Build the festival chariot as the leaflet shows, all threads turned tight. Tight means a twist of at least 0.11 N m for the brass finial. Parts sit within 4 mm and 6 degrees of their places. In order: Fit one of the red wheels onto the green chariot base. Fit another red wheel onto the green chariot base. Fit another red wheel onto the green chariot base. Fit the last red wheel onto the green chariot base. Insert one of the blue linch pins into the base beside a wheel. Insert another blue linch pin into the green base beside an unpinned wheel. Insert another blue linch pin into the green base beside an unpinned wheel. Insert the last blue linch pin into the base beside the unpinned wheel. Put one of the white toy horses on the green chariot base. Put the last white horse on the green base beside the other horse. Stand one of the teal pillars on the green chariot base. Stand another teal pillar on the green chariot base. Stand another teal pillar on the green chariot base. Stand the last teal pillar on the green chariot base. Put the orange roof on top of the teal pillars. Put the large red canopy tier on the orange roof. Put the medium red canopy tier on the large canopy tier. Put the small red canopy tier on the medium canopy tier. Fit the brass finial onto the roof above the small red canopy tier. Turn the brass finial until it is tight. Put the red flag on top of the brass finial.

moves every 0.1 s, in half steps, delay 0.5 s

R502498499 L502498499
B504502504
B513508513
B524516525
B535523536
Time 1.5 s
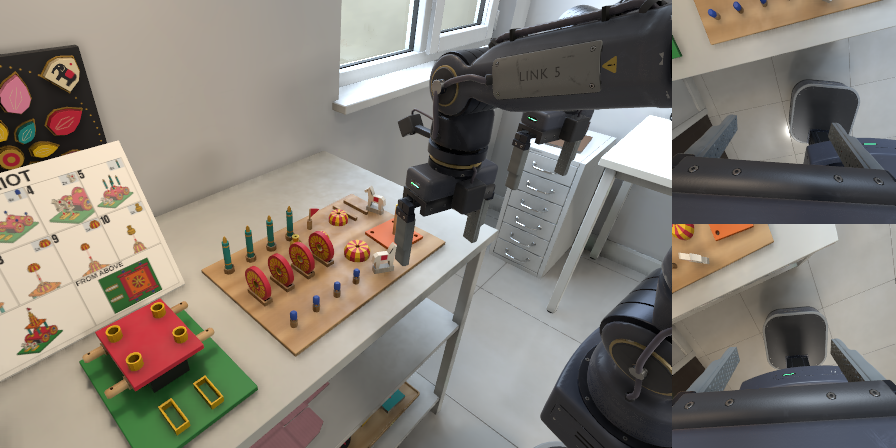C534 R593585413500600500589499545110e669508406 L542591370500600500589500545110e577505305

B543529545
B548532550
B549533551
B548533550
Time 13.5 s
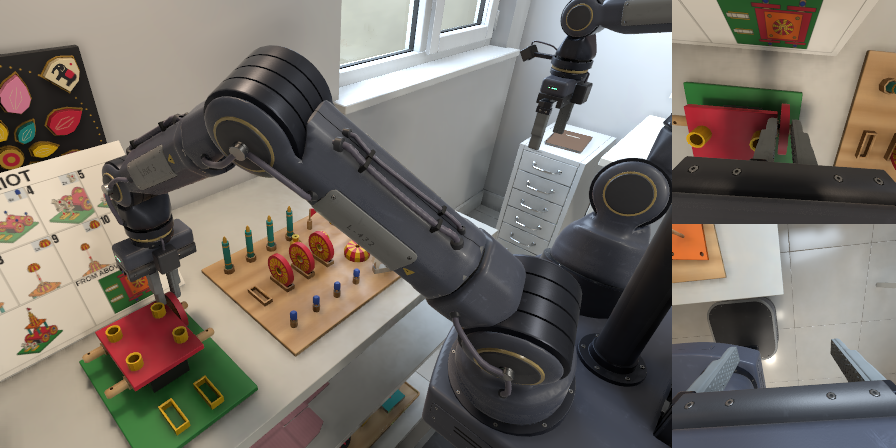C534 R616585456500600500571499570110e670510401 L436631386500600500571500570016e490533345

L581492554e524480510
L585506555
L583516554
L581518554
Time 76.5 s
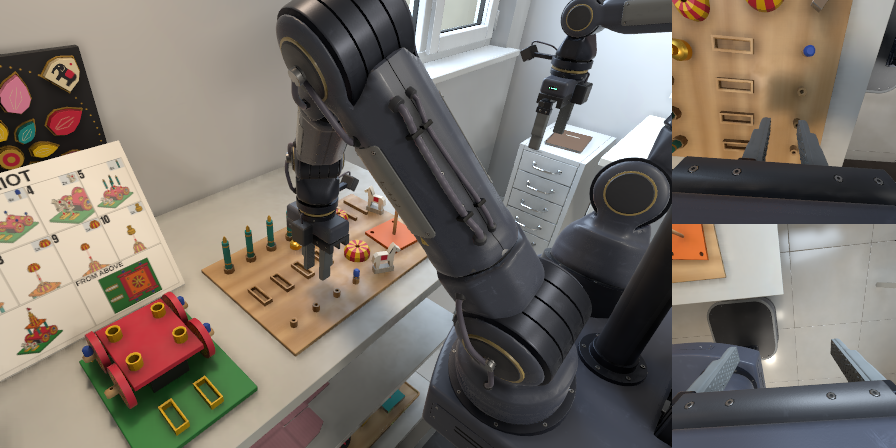C534 R616585457500600500571499570110e670510401 L501630404500600500570500428031e507517348

hold
hold
hold
hold
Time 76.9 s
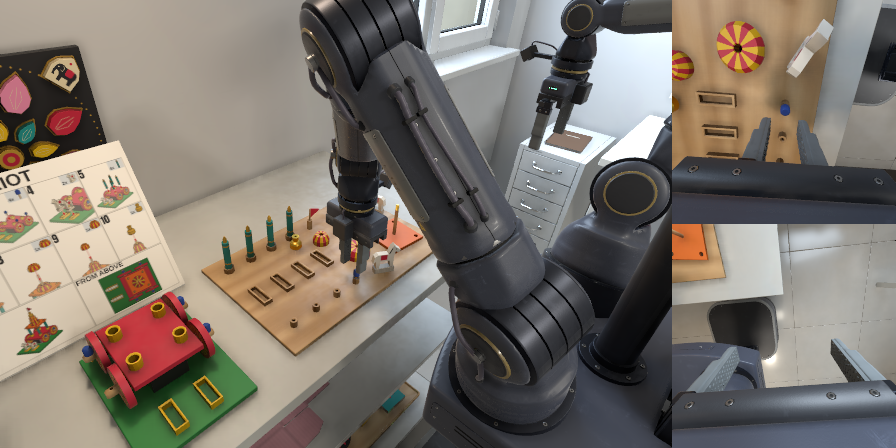C534 R616585457500600500571499570110e670510401 L517634412500600500570500428031e510518359

L499500496
hold
hold
hold
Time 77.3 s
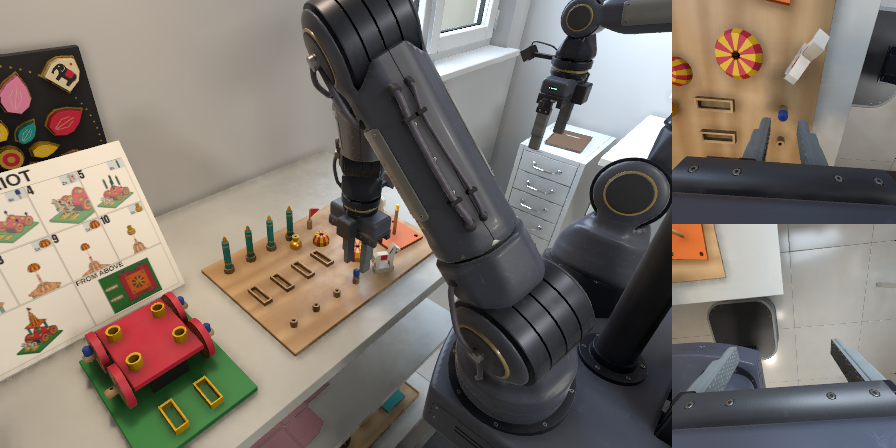C534 R616585457500600500571500570110e670510401 L518634412500600500570500428031e510518359

L500514500
L500530500
L500534500
L500526500
L500514500
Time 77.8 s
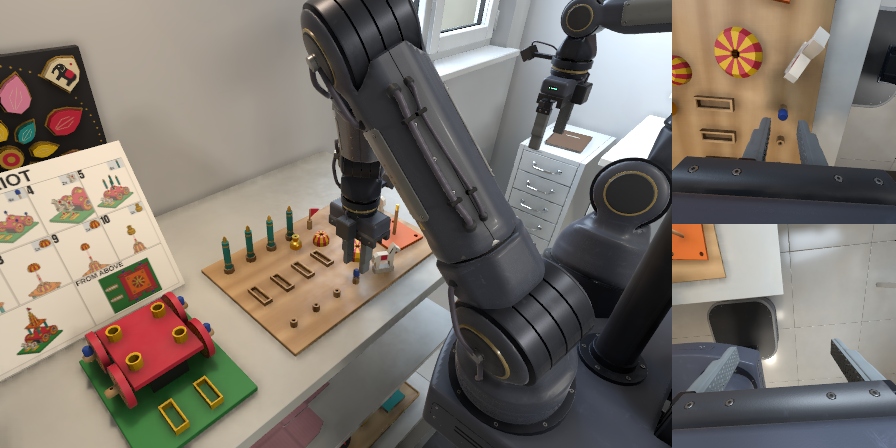C534 R616585457500600500571500570110e670510401 L518634412500600500570500428031e510518359

L500504498
hold
L500498498500500500469
L500498498
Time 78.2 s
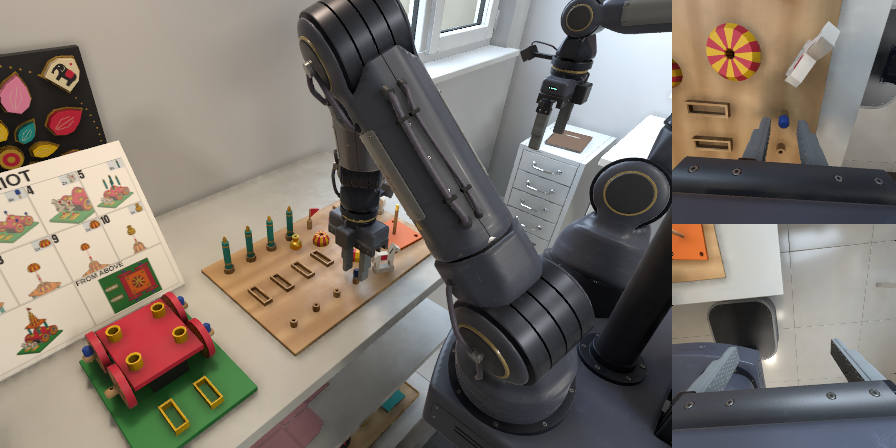C534 R616585457500600500571500570110e670510401 L518640412500600500570500428031e509521363

hold
hold
hold
hold
hold
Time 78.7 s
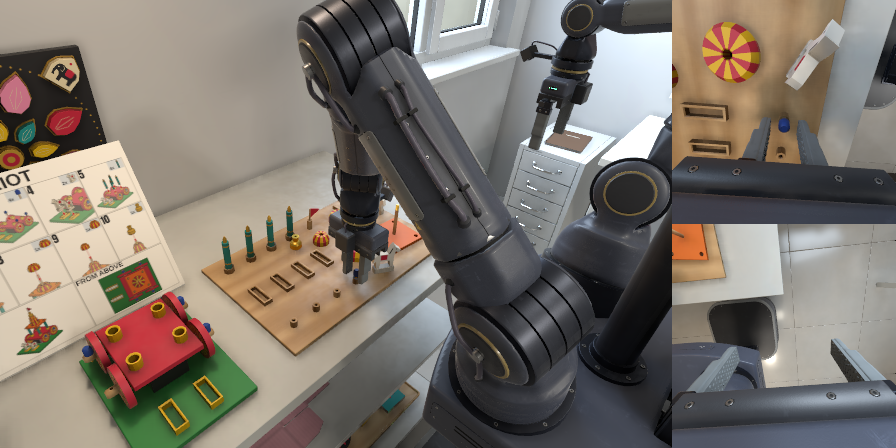C534 R616585457500600500571500570110e670510401 L518641413500600500570500428031e509522364

hold
L500478498
L497458495
L482452483
L464454470
L443458455
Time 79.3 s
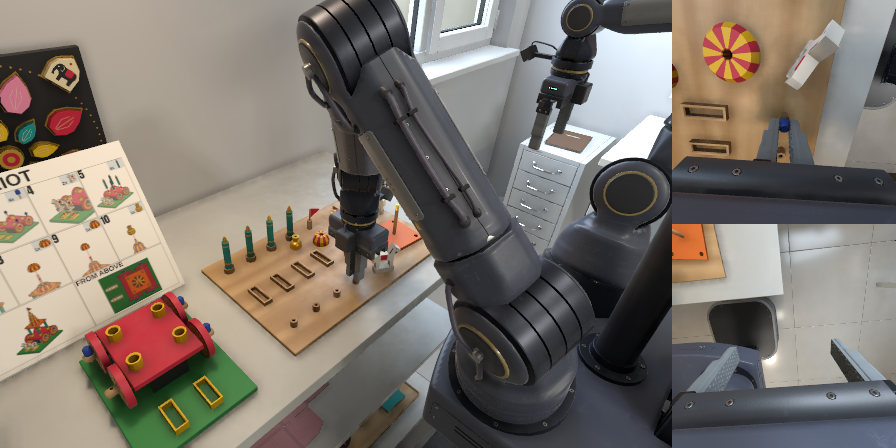C534 R616585457500600500571500570110e670510401 L518641413500600500570500428011e509522364

L430462443
L420466434
L420472434
L419476436
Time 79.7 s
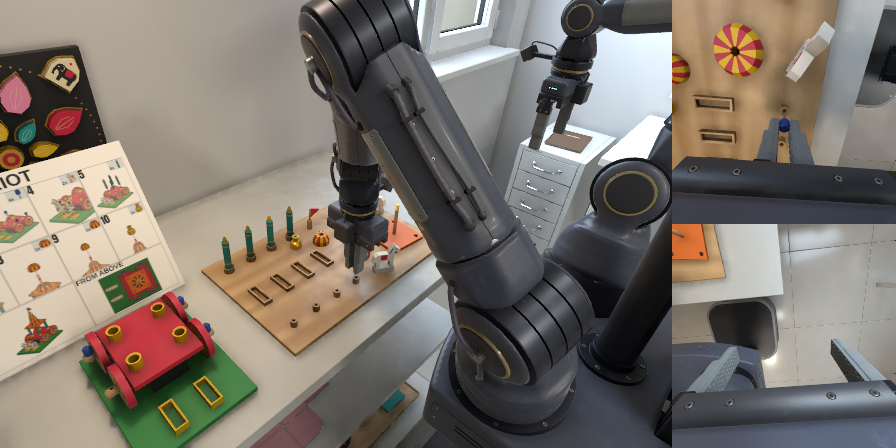C534 R616585457500600500571500570110e670510401 L516634411500600500570500428011e510518358

L416478433
L416480433
L417482436
L415484435
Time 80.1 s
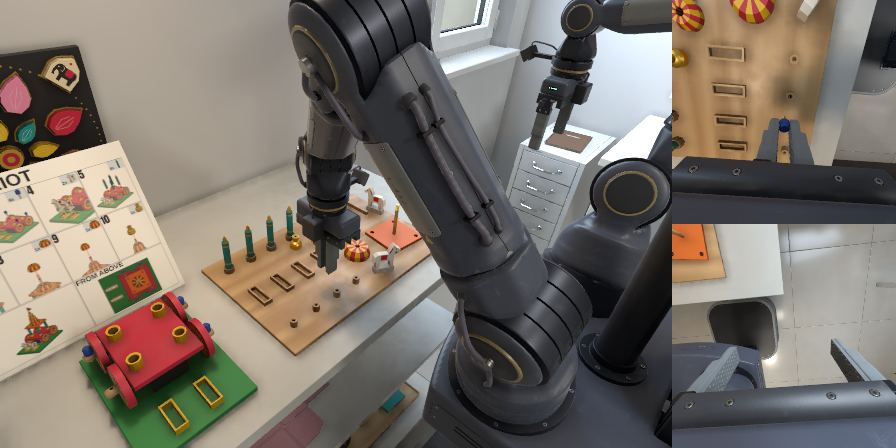C534 R616585457500600500571500570110e669510401 L501626400500600500570500428011e509514342

L418488434
L418488434
L416488433
L416490433
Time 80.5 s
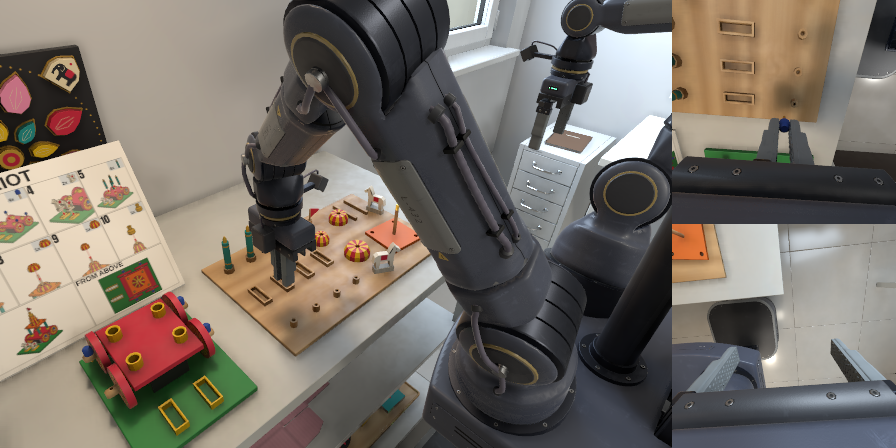C534 R616585456500600500571500570110e669510401 L483621386500600500570500428011e509513331

L414492433
L416494433
L416496433
L418502434
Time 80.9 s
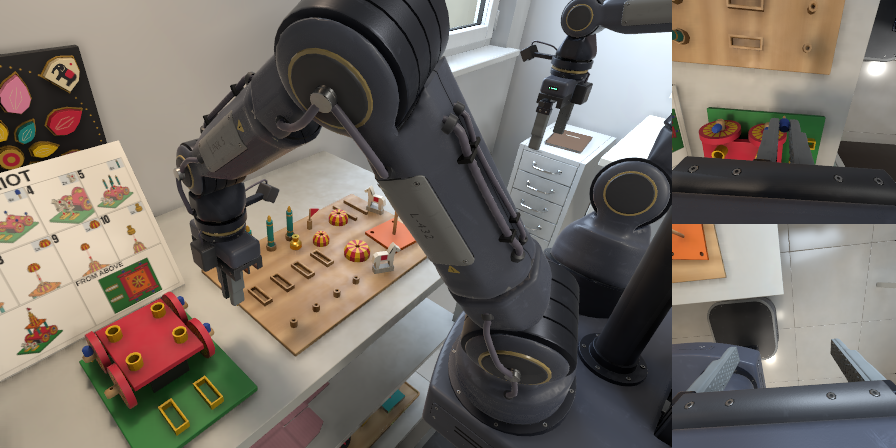C534 R616585456500600500571500570110e670510401 L465618372500600500570500428011e508514325

L421508437
L440526452
L460542469
L481546485
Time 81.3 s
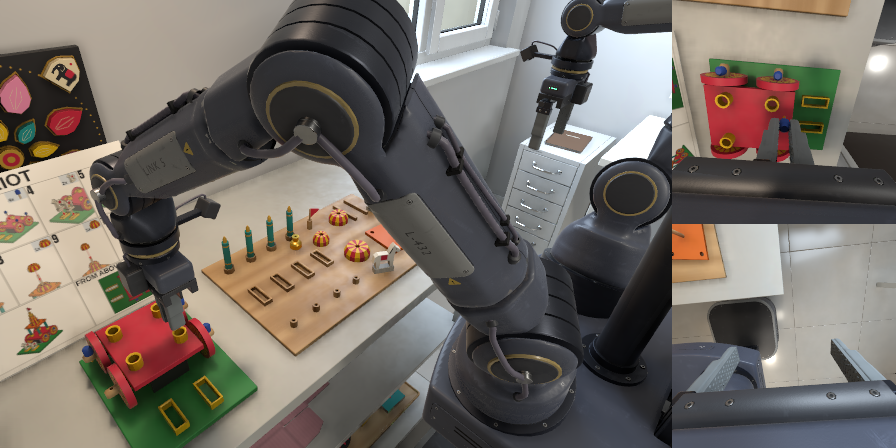C534 R616585456500600500571499570110e670510401 L446617358500600500570500428011e503518322

L495538495
L502522500
hold
hold
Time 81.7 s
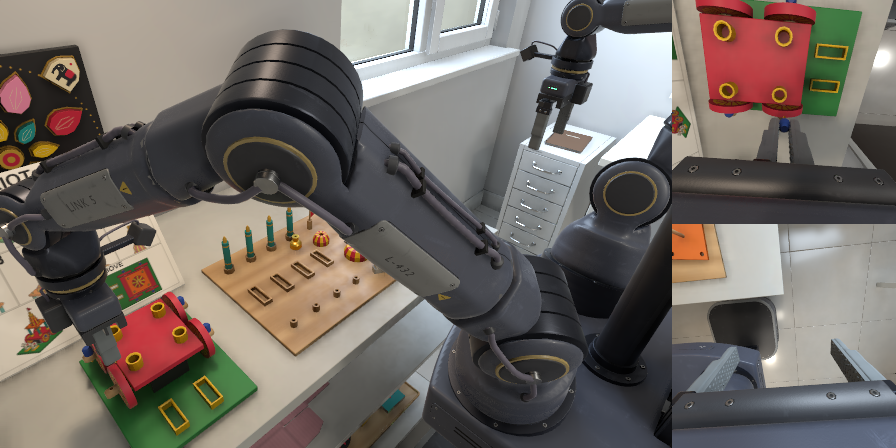C534 R616585456500600500571499570110e670510401 L429619345501600500570500428011e495526320

hold
hold
hold
L504496501
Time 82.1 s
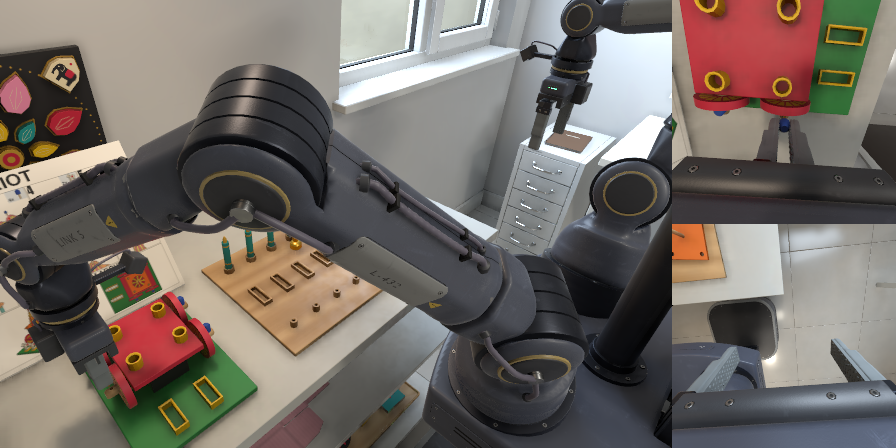C534 R616585456500600500571499570110e670510401 L427628343500600500570500428011e491531320

hold
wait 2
L502504499
L503510497
L503512497
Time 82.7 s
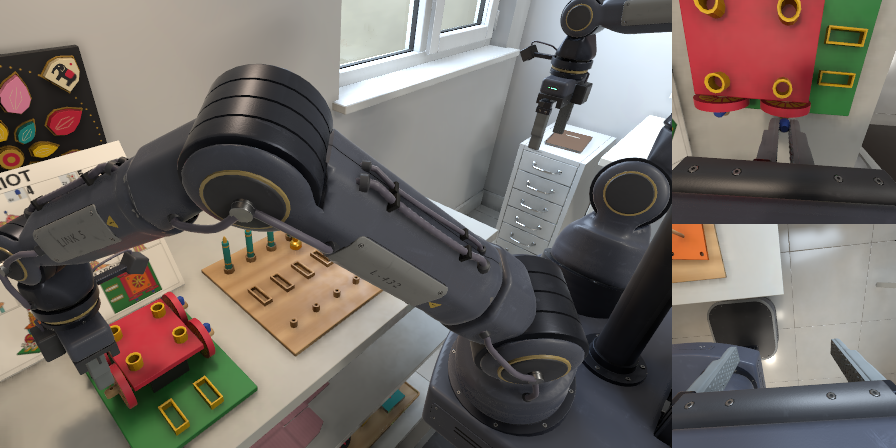C534 R616585456500600500571499570110e670510401 L427628343500600500570500428011e491530320

L502510499
hold
hold
L502508499
L502510499
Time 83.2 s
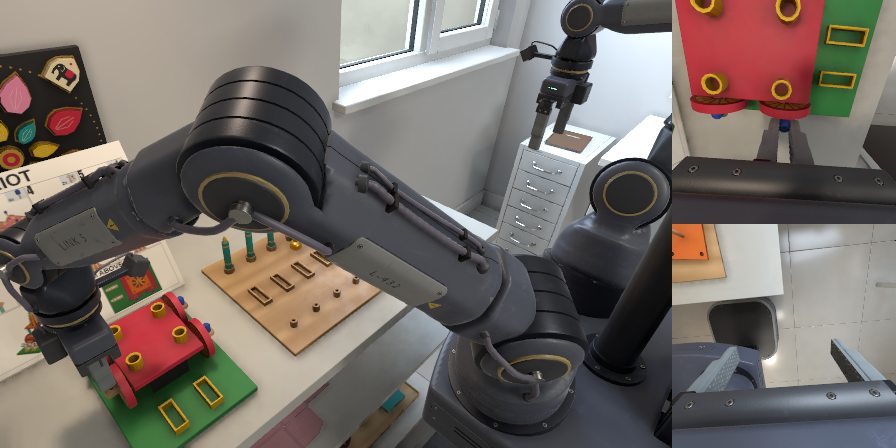C534 R616585456500600500571499570110e670510401 L427629343500600500570500428011e491531320

L502506499
L502500499500500500510
hold
hold
hold
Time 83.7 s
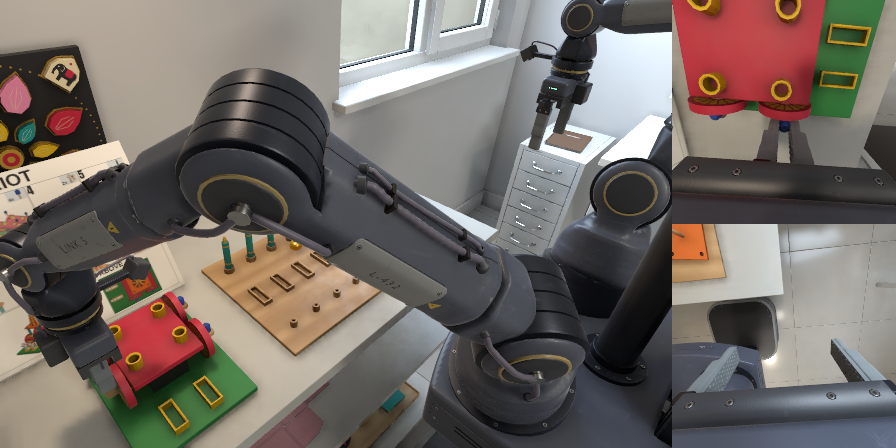C534 R616585456500600500571499570110e670510401 L427630343500600500570500428011e490531320

hold
hold
L502494500
L502486500
L502478500
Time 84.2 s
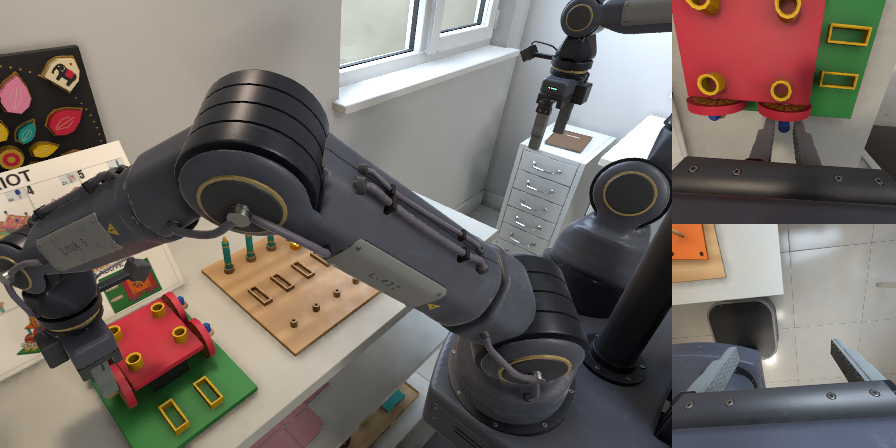C534 R616585456500600500571499570110e670510401 L427631343500600500570500428021e490531320

L502474500
L502478500
L500486498
L500494498
hold
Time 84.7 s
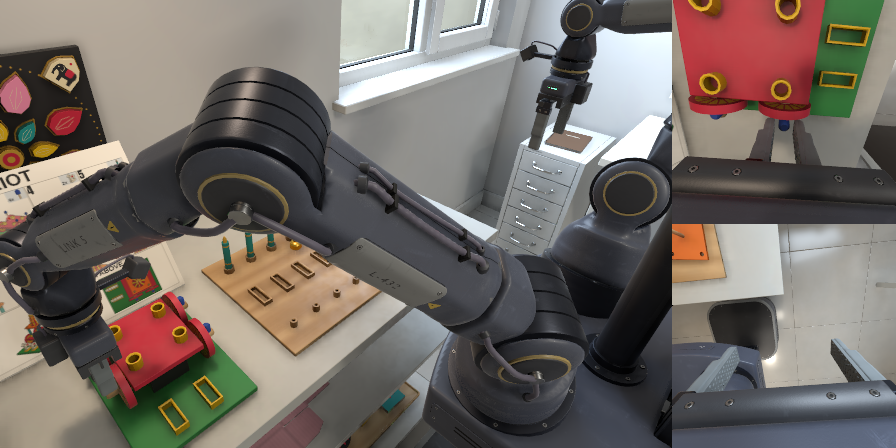C534 R616585456500600500571499570110e670510401 L427629343500600500570500428021e491531320

L502500500500500500479
hold
L502498499
hold
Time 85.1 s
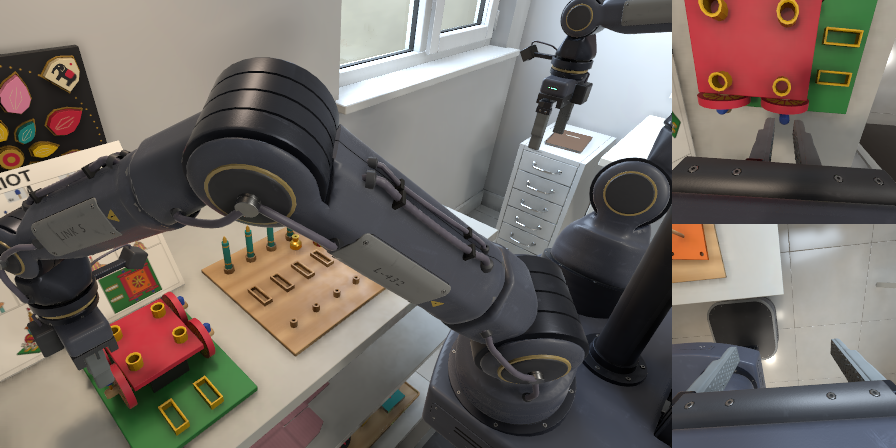C534 R616585456500600500571499570110e670510401 L427625343500600500570500428021e492529320

hold
hold
L502500500
L502508500
L502516499
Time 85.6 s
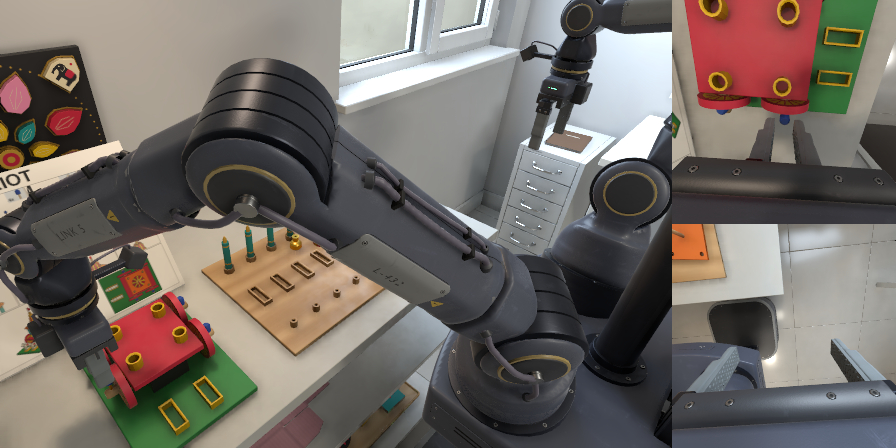C534 R616585456500600500571499570110e670510401 L427626343500600500570500428021e492529320

L502522499
L502530499
L502536499
L503536497
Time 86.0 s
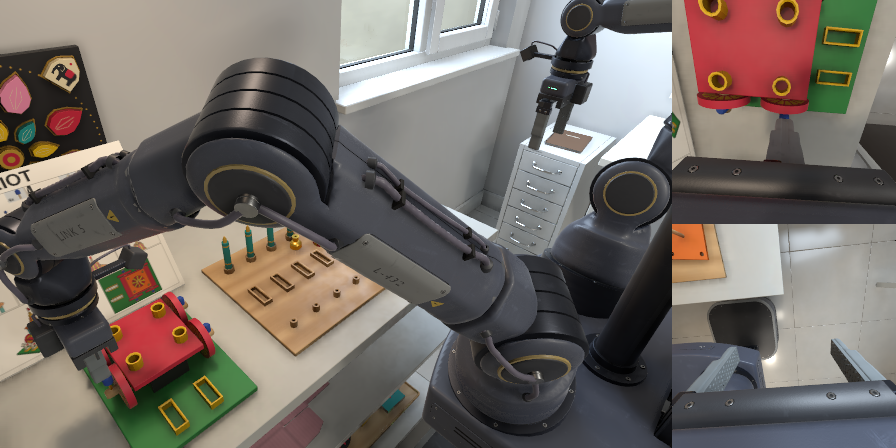C534 R616585456500600500571499570110e670510401 L427626343500600500570500428000e492529320

L503528497
hold
hold
L503498497
